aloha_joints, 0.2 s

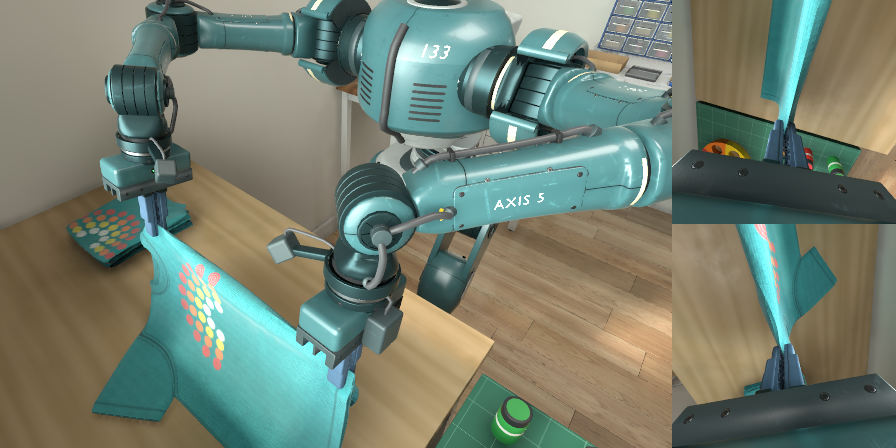R joints 100 32 -96 87 -90 84 -37, 548 -145 978, 18 -1 -98, 98 3 18, 4. L joints 113 42 -114 91 100 -74 -44, 541 234 979, 17 0 -98, -98 -1 -17, 4. Torso joints 362. Base. Camera 724 386 1390, -57 -51 -64, -66 75 0
[1.967, 0.740, -1.998, 1.583, 1.737, -1.293, -0.774, 0.04, 1.740, 0.556, -1.673, 1.514, -1.577, 1.467, -0.642, 0.03, 0.362, 0.000, 0.000, 0.000]

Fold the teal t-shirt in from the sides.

[1.967, 0.741, -1.999, 1.585, 1.735, -1.292, -0.773, 0.02, 1.740, 0.557, -1.674, 1.515, -1.579, 1.467, -0.640, 0.00, 0.362, 0.000, 0.000, 0.000]
